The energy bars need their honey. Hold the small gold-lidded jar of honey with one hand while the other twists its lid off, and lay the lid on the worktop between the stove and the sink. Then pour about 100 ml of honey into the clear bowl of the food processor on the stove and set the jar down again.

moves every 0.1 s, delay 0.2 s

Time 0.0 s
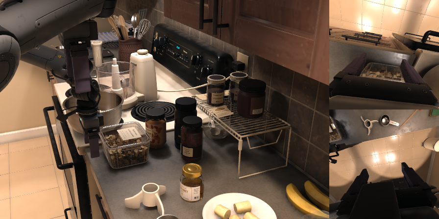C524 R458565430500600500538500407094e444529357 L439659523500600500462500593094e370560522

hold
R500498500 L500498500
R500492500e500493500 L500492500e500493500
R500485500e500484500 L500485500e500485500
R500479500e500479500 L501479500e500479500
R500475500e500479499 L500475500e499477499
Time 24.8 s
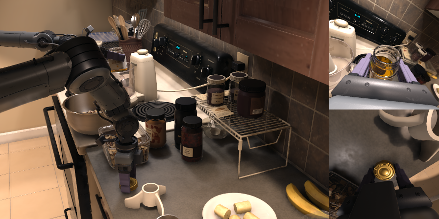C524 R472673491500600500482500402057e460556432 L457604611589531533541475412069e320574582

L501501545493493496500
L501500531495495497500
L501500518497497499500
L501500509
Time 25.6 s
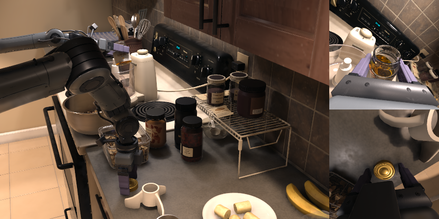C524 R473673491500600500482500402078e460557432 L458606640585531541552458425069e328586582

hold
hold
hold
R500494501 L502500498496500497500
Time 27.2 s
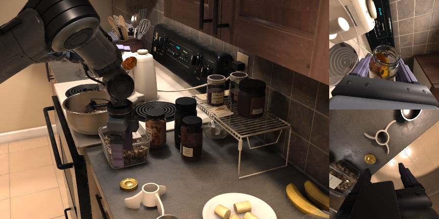C524 R472634468500600500482500402078e461527407 L462610635596512526520407470069e330599578

R500485458 L499498504483500488500
R500490471 L499499503487500491500
R500494483 L499499502491500494500
R500497493
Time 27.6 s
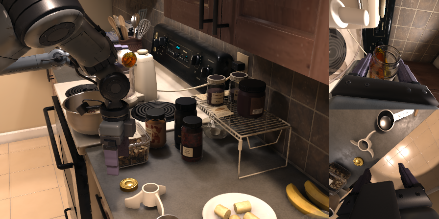C524 R472627448500600500482500402078e459520385 L461609637597501525502400496069e331605576

R500499498 L500498501498500499500
L500498500499500499500
L500499500499500499500
L500499500499500499500
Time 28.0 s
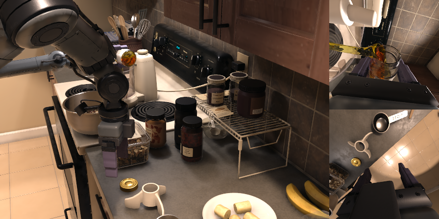C524 R472626445500600500482500402078e458519380 L461609637597499525498400503069e332607575

L500498501499500499500
L500498501499500499500
L500499501499500499500
L500499500499500499500
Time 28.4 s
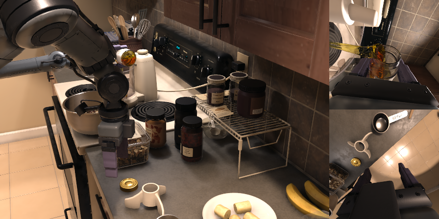C524 R472626445500600500482500402078e458519380 L461609637597498525497400504069e332607575

hold
L501499500499500499500
L500499501
L500499501499500499500
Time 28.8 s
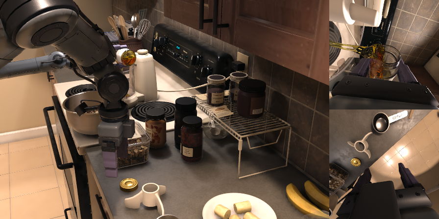C524 R472626445500600500482500402078e458519380 L461609637597498525496400506069e332608574

hold
L500499500499500499500
hold
L500499500499500499500
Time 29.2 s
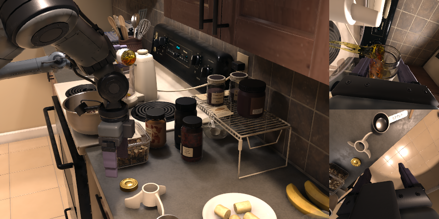C524 R472626445500600500482500402078e458519380 L461609637597497525495400507069e332608574

hold
L500499501499500499500
L500499501498500499500
hold
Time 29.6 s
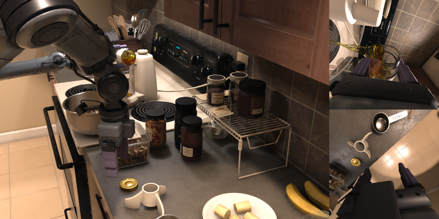C524 R472626445500600500482500402078e458519380 L461609637597496525494401508069e332609574

hold
L500499501499500499500
hold
hold
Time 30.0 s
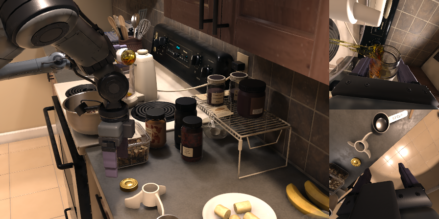C524 R472626445500600500482500402078e458519380 L461609637597496525493401510069e332609574

hold
hold
hold
L500499500499500500500
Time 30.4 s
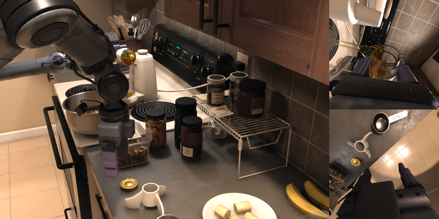C524 R472626445500600500482500402078e458519380 L461609637597495525493401510069e332609574

hold
L500499501499500499500
hold
L500499501499500499500
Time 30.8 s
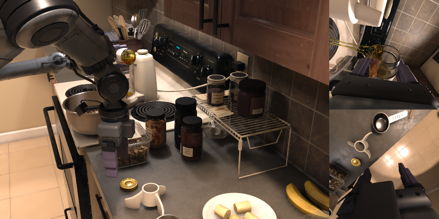C524 R472626445500600500482500402078e458519380 L461609637597496525493401511069e332609574

L500499501499500499500
L500500500499500499500
L500499500499500499500
L500499501499500499500
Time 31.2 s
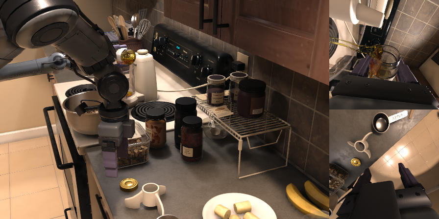C524 R472626445500600500482500402078e458519380 L461609638597495525491401513069e332610573

L500499501499500499500
hold
L500500500499500499500
hold
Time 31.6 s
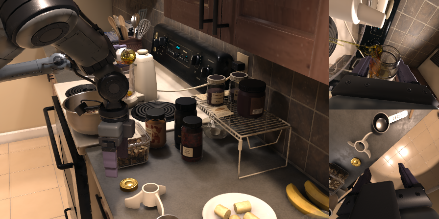C524 R472626445500600500482500402078e458519380 L460609638597494525490402514069e333610573

L500499501499500500500
L499499501498500499500
hold
L500500500
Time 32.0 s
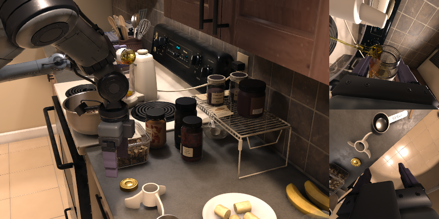C524 R472626445500600500482500402078e458519380 L460609638597494525490402515069e333611573

L500499501499500499500
hold
hold
L500499500499500499500
